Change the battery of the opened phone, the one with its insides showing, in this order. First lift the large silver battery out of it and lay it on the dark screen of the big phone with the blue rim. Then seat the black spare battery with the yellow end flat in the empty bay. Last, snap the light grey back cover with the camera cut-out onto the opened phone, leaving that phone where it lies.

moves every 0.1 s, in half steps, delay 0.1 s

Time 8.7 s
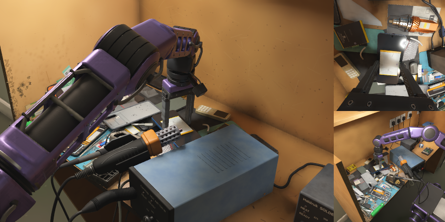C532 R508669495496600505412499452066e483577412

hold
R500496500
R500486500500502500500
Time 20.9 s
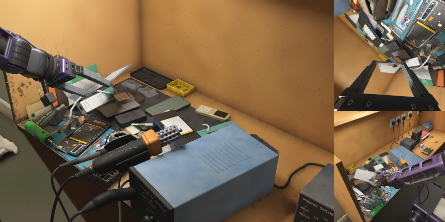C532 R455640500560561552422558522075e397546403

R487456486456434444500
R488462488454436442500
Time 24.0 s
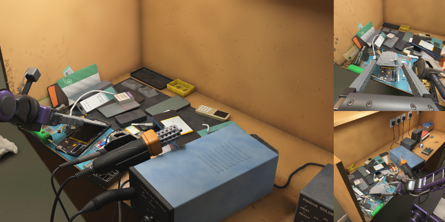C532 R439653480538560571588500453075e390541392

R491560482e491528528
R498552494498500500500e485536531
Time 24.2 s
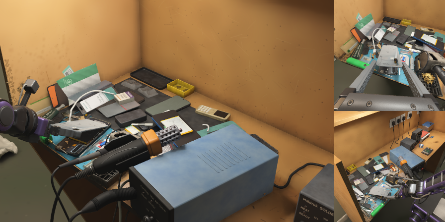C532 R437660477536562570589500454075e390543395

R506540510504502498500
R511530520508502496500
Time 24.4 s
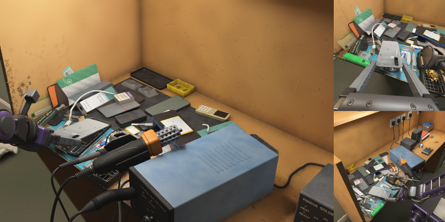C532 R437664477536562570589500454075e388547398

R511522520510500494500
R507516514510500494500
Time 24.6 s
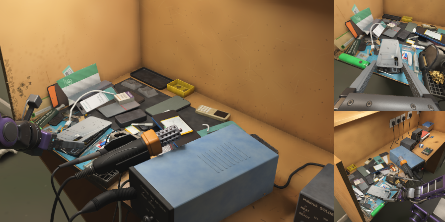C532 R438668479538558572588500453075e387552401

R504510508508500496500
R502506502506500498500
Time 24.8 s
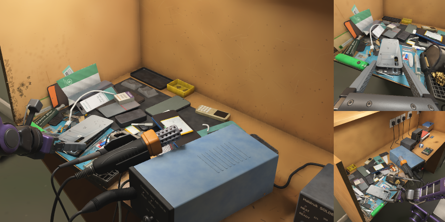C532 R439669481539555574588500453075e386556404

R500502500
hold
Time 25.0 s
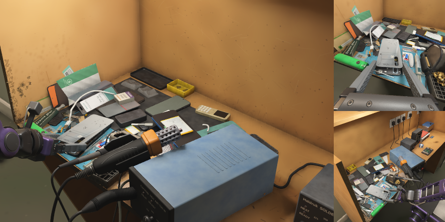C532 R439670481540553575588500453075e385558405

hold
hold
R500500500500500500510
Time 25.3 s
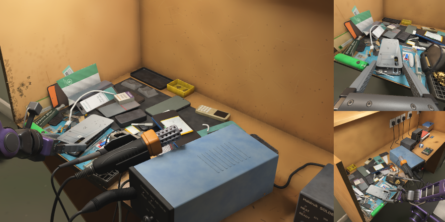C532 R439670481540553575588500453075e385558405

hold
hold
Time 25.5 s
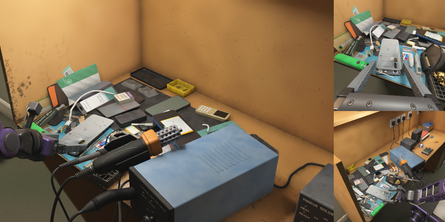C532 R439670481540553575588500453080e385558405

hold
R500496500
R500490502498500502500
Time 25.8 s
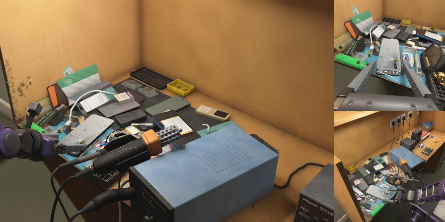C532 R439670481540553575588500453080e385558405

R502486506488500506500
R506484512476500513500e558444492
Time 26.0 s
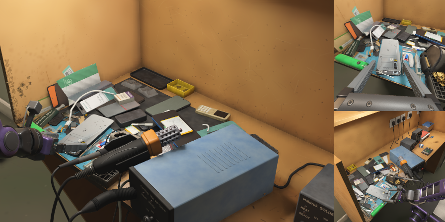C532 R439669481539554574588500453080e385556404

R511486518463500519500e590434496
R513494524449500526500e596448504
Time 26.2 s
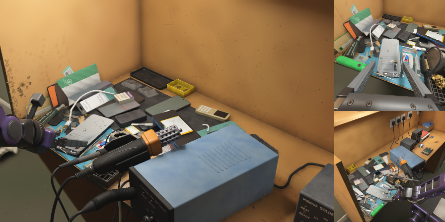C532 R440667482537562569588500453080e391551403

R511498528441498532500e573480515
R507500530437496536500e549514534
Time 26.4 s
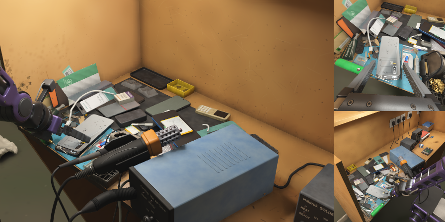C532 R442667485531576556588499452080e401545404

R511500526439498534500e538544555
R515502523443500530500e529570569
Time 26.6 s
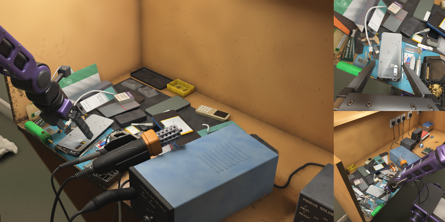C532 R442667488519591537588500453080e406546407

R511502518453500524500e525574565
R504502510467500517500e528558547
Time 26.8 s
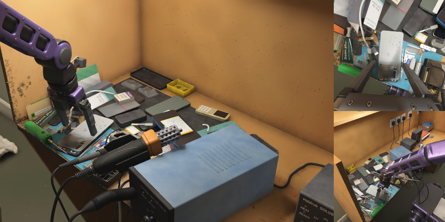C532 R444667490511597522588500453080e410553414

R502500504480500511500
hold
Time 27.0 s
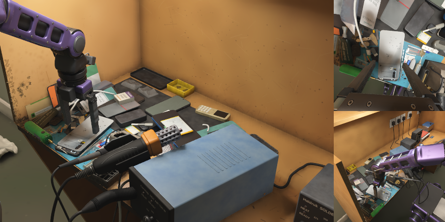C532 R445667492502600504588500453080e412560420

R500500500
hold
